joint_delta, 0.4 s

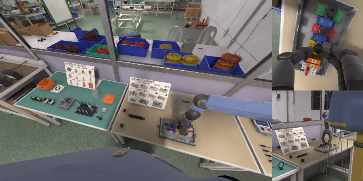R joints 75 55 -110 128 -69 -26 145, 480 -287 93, -1 -1 -100, 97 24 -1, 24, tips 0 -24 177, 15 23 178, -15 23 179. Torso joints 844. Base. Camera 131 11 906, 62 16 -77, 24 -97 -1

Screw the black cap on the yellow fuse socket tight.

R522498480504508508130499t500501500i500501499m500500500 B500500500
